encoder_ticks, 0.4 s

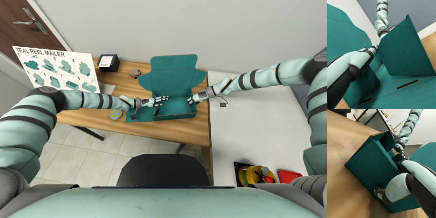R joints 91 54 -127 86 5 40 35, 473 -172 27, 8 20 -98, -9 98 19, 5, tips 13 34 100, 18 50 103, 3 52 103. L joints 69 43 -105 80 32 39 29, 459 24 11, -3 -64 -77, -34 73 -59, 24, tips 43 -86 65, 22 -121 81, 1 -126 89. Torso joints 251. Base. Head 0 53. Camera 125 0 580, 50 0 -87, 0 -100 0
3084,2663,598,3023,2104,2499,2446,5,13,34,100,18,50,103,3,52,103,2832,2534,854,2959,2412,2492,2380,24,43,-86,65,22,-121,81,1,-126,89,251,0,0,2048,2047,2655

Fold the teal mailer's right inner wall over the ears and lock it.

3102,2645,569,3018,2098,2479,2480,0,15,47,96,17,35,98,4,43,100,2831,2531,852,2953,2411,2495,2382,25,45,-87,63,22,-121,81,4,-127,86,251,0,0,2048,2047,2655
